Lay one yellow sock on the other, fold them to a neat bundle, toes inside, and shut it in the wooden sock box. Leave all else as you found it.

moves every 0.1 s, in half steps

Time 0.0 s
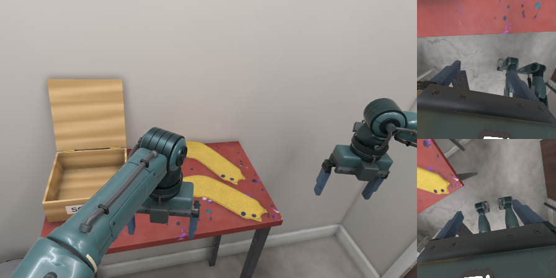C535 R594619371500600500600500498110e665576352 L490629343500600500600500498110e464578273

hold
hold
L503502501499500498500
L505504502500498496500e497508499
L510508502501496493500e496516502
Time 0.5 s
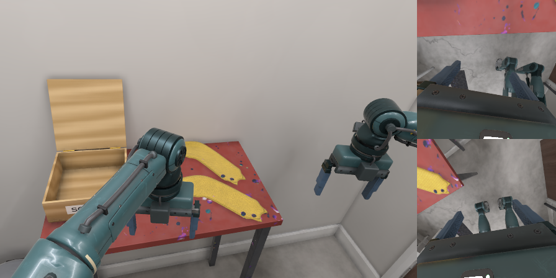C535 R594619371500600500600500498110e665576352 L491629344502600500600498499110e464579273

L515510504501496493500e494524507
L518514507502496490500e495526509
L524514509501496487500e494530511
L532514513500498485500e493536518
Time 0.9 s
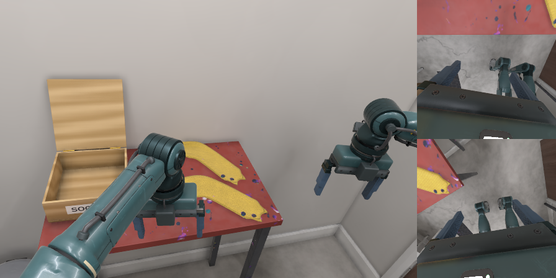C535 R594619371500600500600500498110e665576352 L496632345511599501599489502110e463585274

L538516517501498487500e492538523
L542514517501498487500e495532524
L547510519500500485500e495532535
L553508521498502486500e498532540
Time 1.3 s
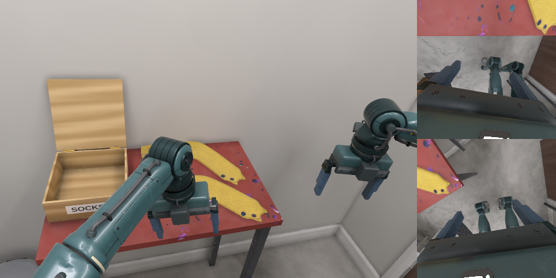C535 R594619371500600500600500498110e665576352 L504635349520598501598480502110e462592280

L556504524499502487500
L558502523498504490500
Re500502500 L560498522499504494500e506514554
Re500502500 L557494521498506496500e508500553
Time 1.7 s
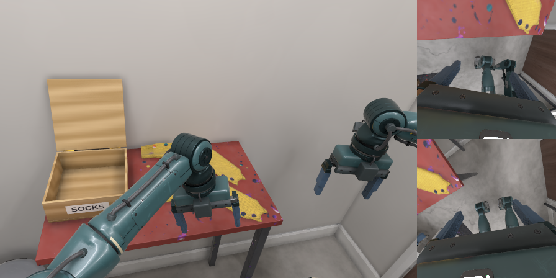C535 R594619371500600500600500498110e665577352 L518635354528596499596472499110e462597292

L556490519497506499500e511492556
Re500500500 L553488517499506503500e513486555
L547488513499506507500e515478550
L540484511499504509500e519470549
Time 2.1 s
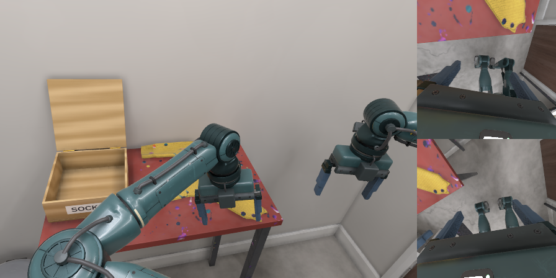C535 R594619371500600500600500498110e665577352 L530632358524597496597476495110e465594304

L533484512500504511500e518462542
L525484509501502513500e517462534
L520484507501500513500e516462528
L516486506502498514500e517460523
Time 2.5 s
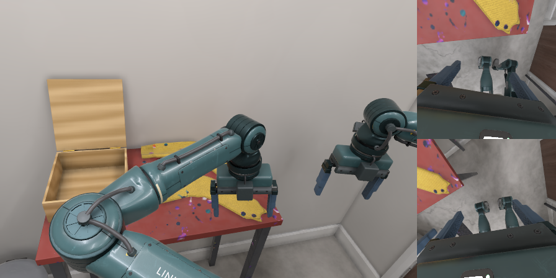C535 R594619371500600500600500498110e665577352 L535628359514599497599486494110e469586312

L509486507502498514500e517458519
L504486505503498512500e516460513
L502488504503498512500e512468508
L501490502502498510500e514470507
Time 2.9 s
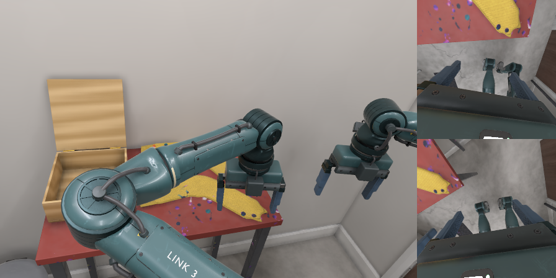C535 R594619371500600500600500498110e665577352 L536626360505600499600495496110e473577316

L499492503501496508500e511476504
L499494503502498506500e505486502
Le504490500
hold
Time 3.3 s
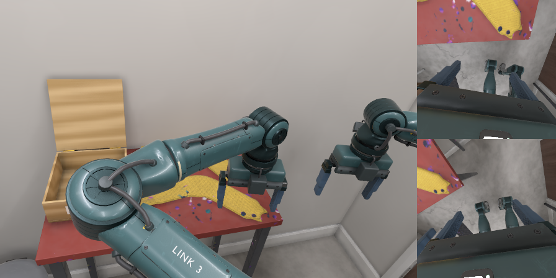C535 R594619371500600500600500498110e665577352 L535625361500600500600500497110e474573316

hold
hold
B500501501
B502505503
B504510505
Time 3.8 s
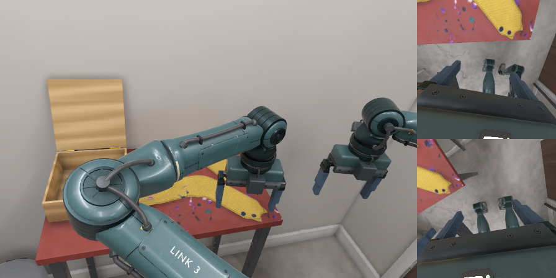C535 R592619372500600500600500498110e664577353 L534625361500600500600500498110e473573316

B506516508
B508521511
B509525513
B510529515
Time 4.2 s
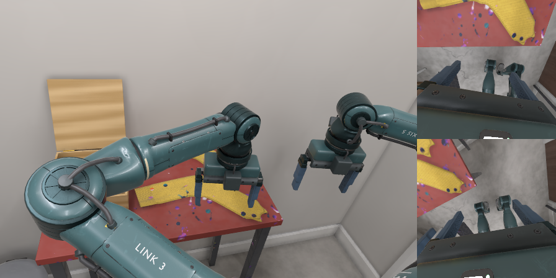C535 R581619375500600500600500501110e653577358 L523625362500600500600500501110e463573315

B511532516
B512534517
B513535518
B513535518
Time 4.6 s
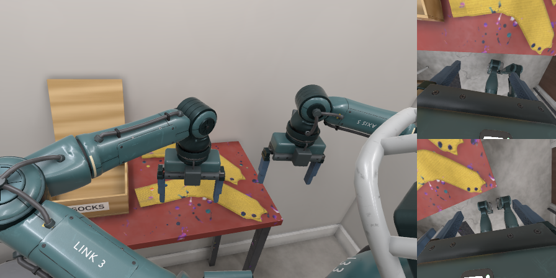C535 R558619380500600500600500507110e633577367 L500625364501600500600499507110e446573314

B512535518
B512534518
B511532517
B510529515
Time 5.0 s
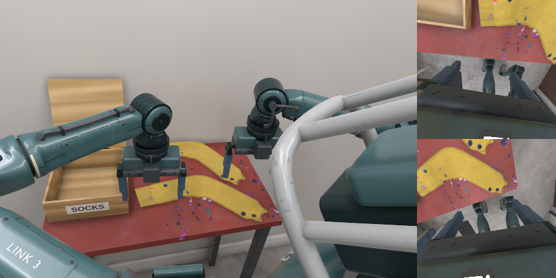C535 R537619383500600499599500513110e612577374 L480625364501600500599499512110e428573311

B509525513
B508521511
B507517509
B505512506
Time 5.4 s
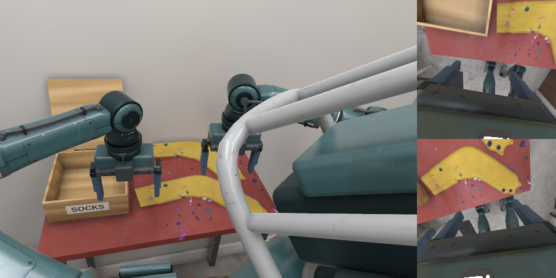C535 R524619384500600500599500516110e599577378 L468625363501600500599499515110e417573308

B502506503
hold
L502498499
hold
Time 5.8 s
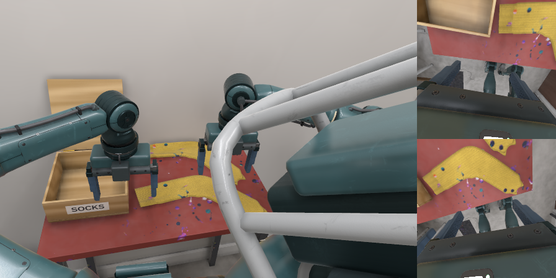C535 R523619384500600500599500516110e597577379 L467625363501600500599499515110e415573308

hold
R508512518500510500460 L504508529503500501460
R517524539500520500460 L509516561507498501460
R524536557500528500460 L512522589510498502460
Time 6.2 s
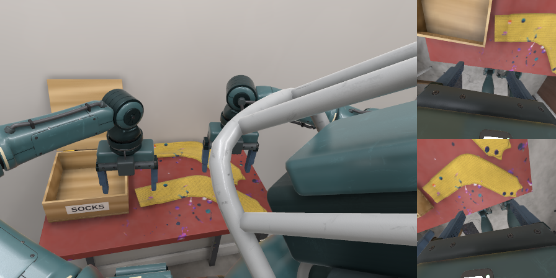C535 R526623390500600499600500506096e598578379 L469627372500600504599500516092e417572313

R528540564500534500460 L512526604512498503460
R532542569500538500460 L513528612512498503460e541494570
R533546573500540500460 L515530617514496503460e548494571
R531548572501540502460 L515530617514496503465
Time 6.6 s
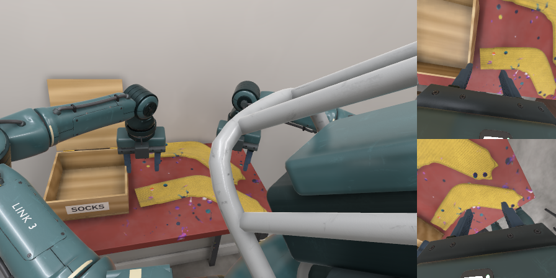C535 R533633406500600499597500476060e602583380 L472633397497599513598500518056e426571328

R527546569502540499500 L515528616514498503500
R524544561502540499500 L513530616516498502500
R519542555502538499500 L510530615517498504500e556524561
R513538546501536502500 L505532613517498504500e563524560
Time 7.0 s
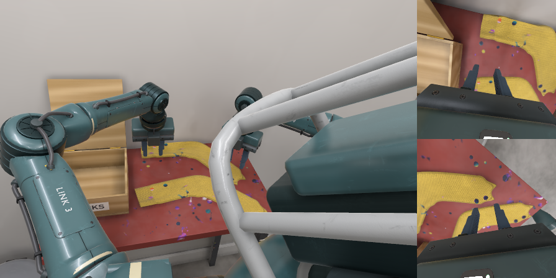C535 R537641417500600500587499451034e602589381 L475639419496598522598500520034e438576343

R508534540501534502500 L499534609517496504500
R504528531502530499500 L491534595517496504500
R501524522502524499500 L488532579517498504500
R499518513500520500500 L489524561514498503500
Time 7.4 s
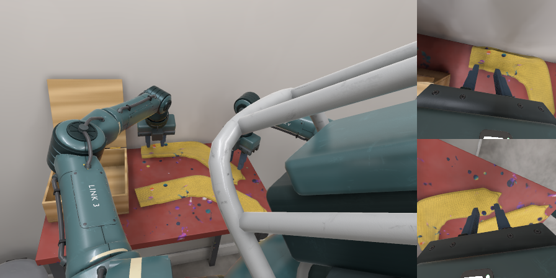C535 R538648424500600500574500433034e600592382 L474647440493594532598500522034e450584353

R499514509500514500500 L490516543510498502500
R500508504500508500500 L492510523
L496504506
hold
hold
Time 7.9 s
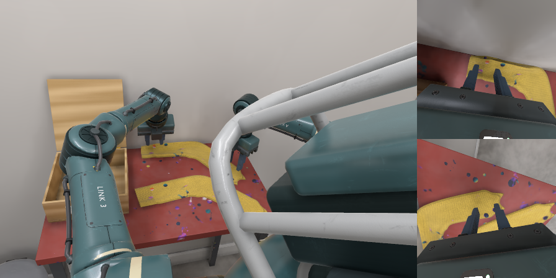C535 R538650426500600500569500427034e599593382 L473649446492593536597500522034e454588355

R500500500 L498500501
R506512493 L487512501
R511526485500502500500 L477524501500502500500
R511534485 L476532499
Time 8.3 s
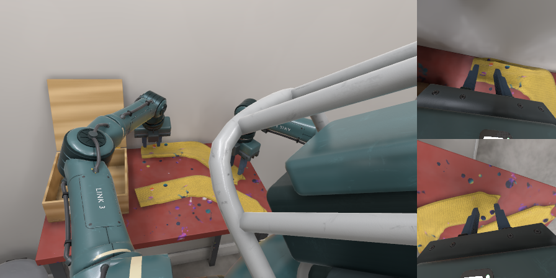C535 R540654424500600500568500427034e601594382 L469652447492593536598500521034e453589355

R508532488 L480534500
R506528493 L487530501
R502522499 L496524500
R500516500 L500514500
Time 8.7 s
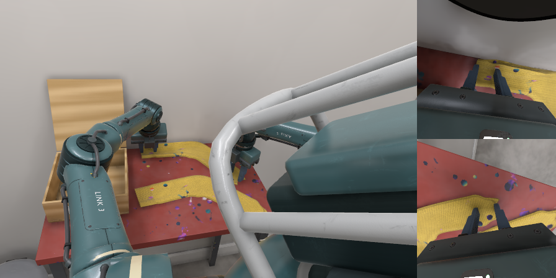C535 R541659423500600500568500427033e603597382 L467658447492593537598500521034e452593355

R500512500 L500510500
hold
R500510500
hold
R500508500
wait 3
R498508501500500500490 L504510500500502500490
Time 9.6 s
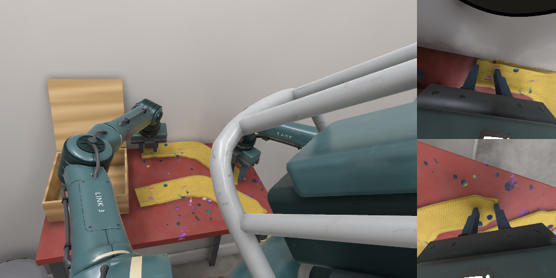C535 R541659423500600500568500427033e603597382 L467658447492593537598500521034e452593355

R495508504500500500490 L507510501500502500490
R496508506497500499490 L509510501499500498490
R495508504497500499490 L509510501497500499490
R493508505499500498490 L510510502498500501490
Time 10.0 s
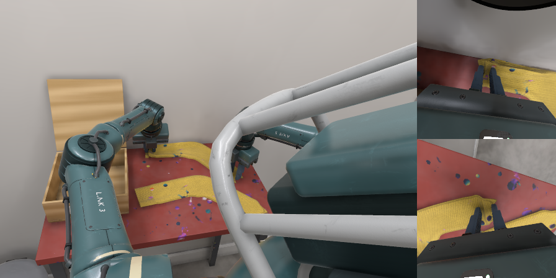C535 R540659423500600500568500427023e602597382 L469658447492593537598500521015e453593355

R494508507499500498490 L510510502500500500493
R496508506497500499492 L509510501499500498494
R496508506498500501493 L509510501
R495508504 L510510502
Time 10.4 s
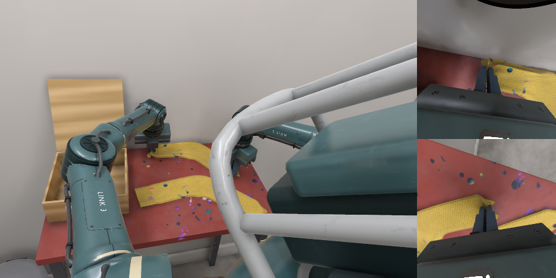C535 R538659425500600500568500427004e599598382 L470658447492592537598500521004e453593356

R495508504 L512510502
hold
L504510500498500501490
hold
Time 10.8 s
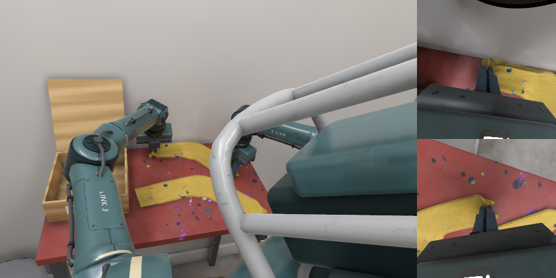C535 R538659425500600500568500427003e598598382 L471658448492592537598500521003e454593356

hold
hold
R498486501 L502488499
R500462500 L503464497497500499500
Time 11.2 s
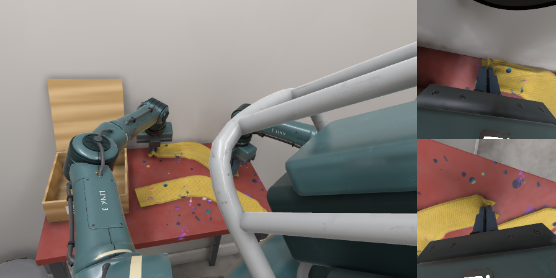C535 R538657425500600500568500427003e598597382 L471656447492593537598500521003e454593356

R506436493500496500495 L505436487495498498500
R512418488500494500500 L509420476492496497500
R516418482500492500500 L512418467489494494500e493448490
R520428476499490498500 L513428455484492494500
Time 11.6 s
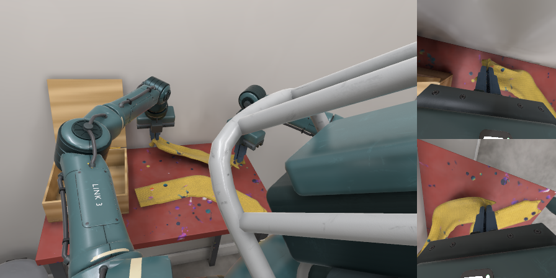C535 R541640422500600500572500430002e602589381 L473639441493595530597499525003e452584354

R529444466499486498500 L519446438477490492500
R537464458500484500500 L524468424472486490500
R540486457498482501500 L524488420472484490500
R537500458497484499500 L524502424473486492500
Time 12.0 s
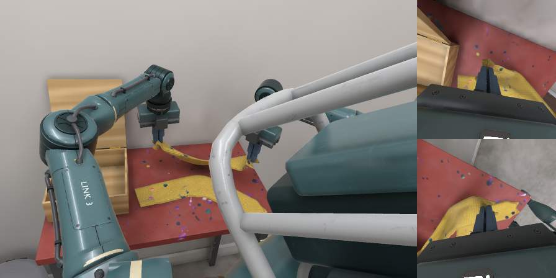C535 R549633413500600500580500440002e613585379 L478633425497599511594499535003e449578351

R529506466499486498500 L519506438477488492500e488492492
R520506476500490500500 L515506454482492494500
R511504489 L507504475490496498500
R503502497
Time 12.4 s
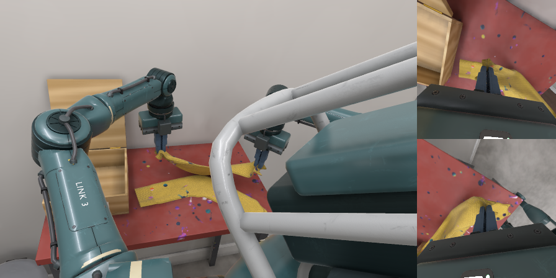C535 R552634409500600500583500444002e620586378 L481634417500600500592500540003e447577349

L500500500
R500500500500498500500
hold
hold
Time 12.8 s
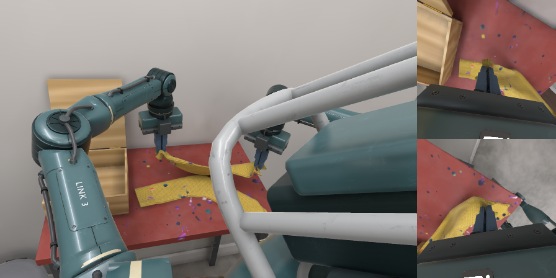C535 R552634409500600500584500445002e620586378 L481634417500600500592500540003e447577349

hold
hold
hold
hold
hold
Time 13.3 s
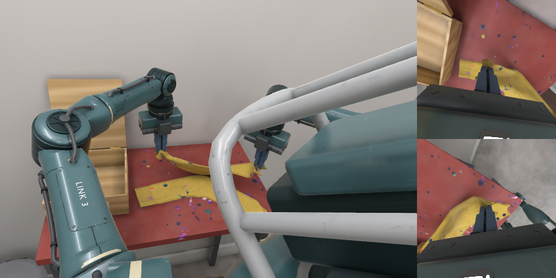C535 R552634409500600500583500445002e620586378 L481634417500600500592500540003e447577349

R493512479 L495514478
R486524458500498500500 L489528459
R487532449 L488536451
R492540451 L492542451
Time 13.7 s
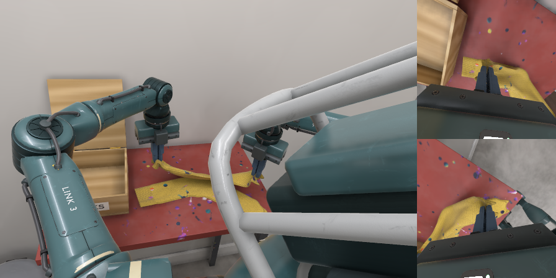C535 R550638402500600500584500446002e621588378 L479639410500600500592500540003e440578345

R494548455 L494548455
R493550459 L494552461
R495552467498498501500 L497554467e481512486
R498554475 L497554473
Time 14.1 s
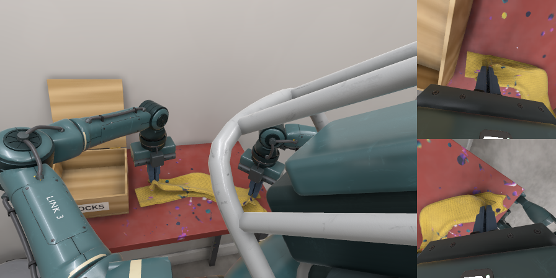C535 R549650393500600500584500446002e622593378 L478650401500600500592500540003e433582341

R498546481 L498544481
R498532486e498510501 L497534488
R499518494e500498500 L499518494
Re500498500
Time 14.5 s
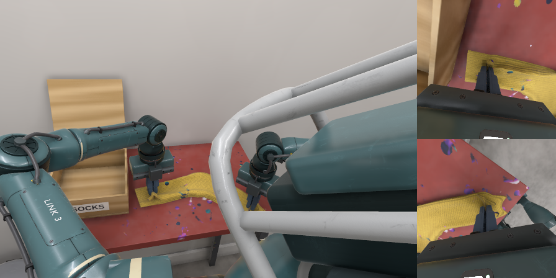C535 R549657390500600499584500446002e622595378 L477658398500600500592500540003e432584340

hold
hold
hold
R503500497502500499540 L495502498500500500539
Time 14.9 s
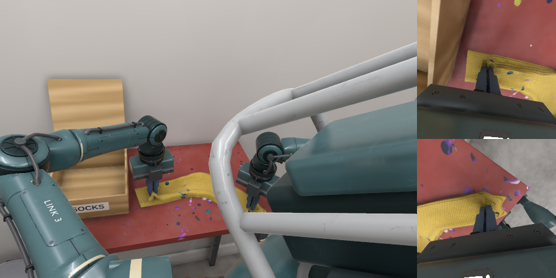C535 R549657389500600500584500446002e622595378 L477658397500600500592500540003e432584340

R508502494502500499540 L492504497
R510502493500500500540 L489504496
R509502496498500501537 L489502496
R508502494 L489502496
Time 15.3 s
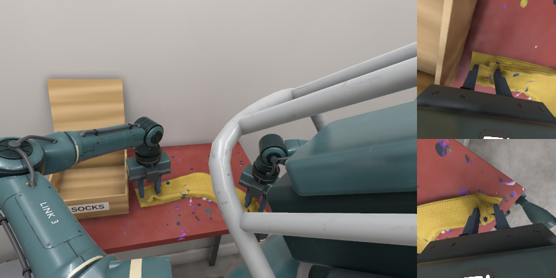C535 R551658388500600500584500446036e624595377 L475658396500600500592500540039e430585338

R507498495 L492498497
R504474498 L495474498
R495448504500498500500 L497442499
R468444522502492499500 L500414500
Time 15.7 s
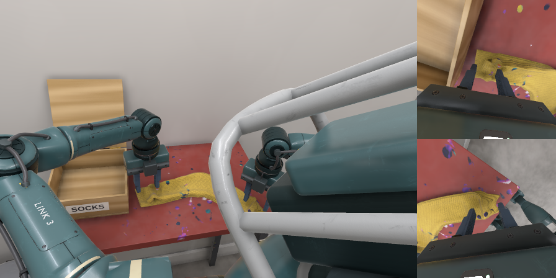C535 R550650389500600500585500448050e625593377 L474650396500600500592500540042e429583337

R439456541501484497500 L495404498e500456485
R422478551499478498500 L466420491
R417496555500476500500 L434444483
R424504550500478500500 L421470479
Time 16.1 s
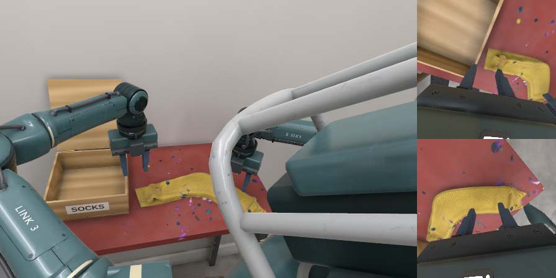C535 R533646400501600499593499462050e608591381 L464634393500600500592500540042e426576330

R434504544501482502500 L426486479
R450504535501486502500 L443494483
R463504527503490501500 L459496489
R480504515502494499500 L478498494
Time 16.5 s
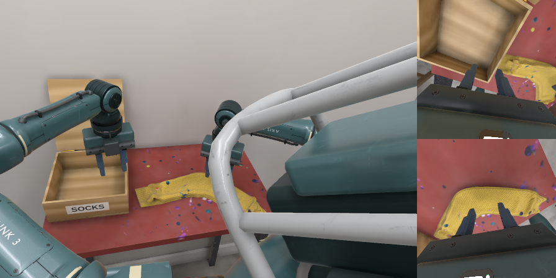C535 R523647407500600500596500471050e594592381 L453632390500600500592500540042e420578322

R495502504
L500500500
hold
R498502501
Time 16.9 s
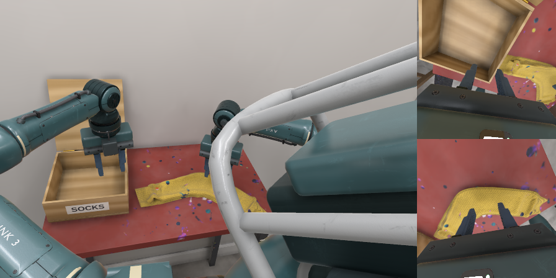C535 R523647407501600500596499472050e593592381 L452632390500600500592500540042e420578322

R495514504501498502500
R492530506500496500500
R492536506500496500500
R491536504500496500500
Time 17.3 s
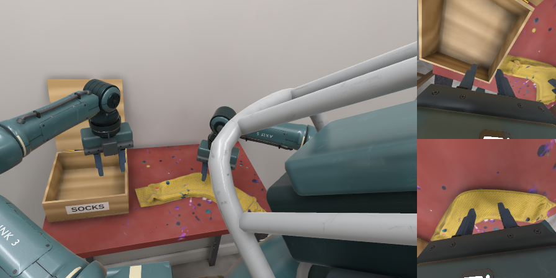C535 R521653408500600500597500474050e591594381 L452632390500600500592500540042e420578322

R496530502
R498522501
R500514500
R500510500
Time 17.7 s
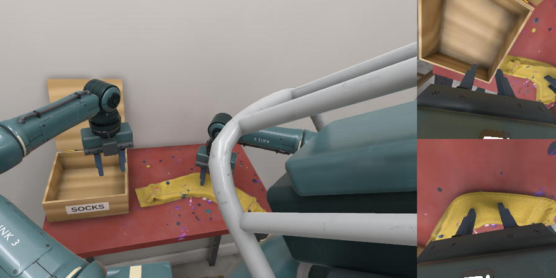C535 R521658408501600500597499475050e590597381 L452632390500600500592500540042e420578322

R500506500
R500506500
R500508500
hold
hold
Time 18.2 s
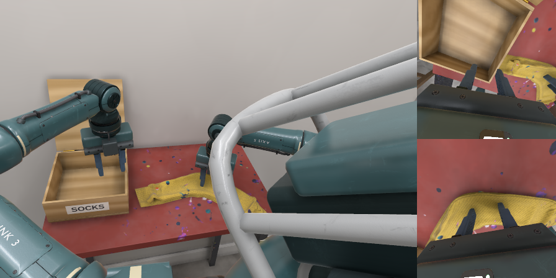C535 R521658408500600500597500475050e590598381 L452632390500600500592500540042e420578322

R496506502500500500460
R492506501500500500490
R488506503500500500490
R488506503500500500490
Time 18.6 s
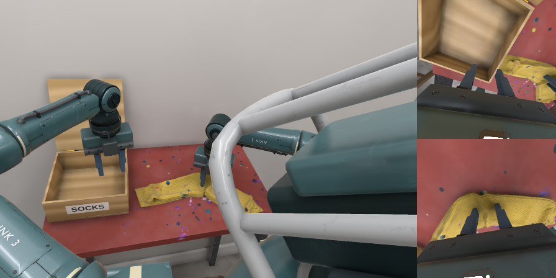C535 R519658409500600500597500475033e588598381 L452632390500600500592500540042e420578322

R488506503500500500490
R490506502500500500490
R488506503500500500490
R488506503500500500490
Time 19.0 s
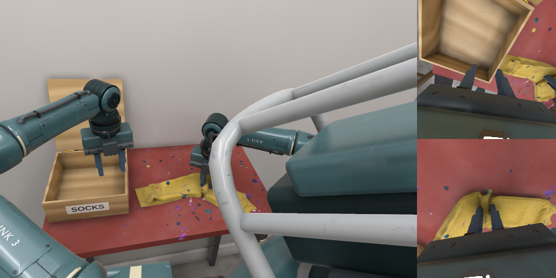C535 R517658409500600500597500475014e586598381 L452632390500600500592500540042e420578322

R488506503500500500491
R490506502498500501494
R494506502
R496506502500500500500
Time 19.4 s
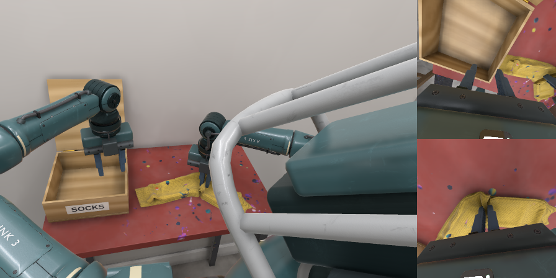C535 R515658410500600500597500474007e583598380 L452632390500600500592500540042e420578322

hold
hold
R492484501502500504500
R479462502502498510500
